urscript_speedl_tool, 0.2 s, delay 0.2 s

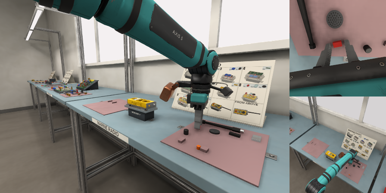R 203 197 481, 0 100 0, -51 0 -86, 34. Camera 216, 0 18 98, 100 1 0

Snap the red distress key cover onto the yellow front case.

speedl(in_tool([0.000, 0.000, 0.000, 0.00, 0.00, 0.00]), a=5)
rq_move(179)
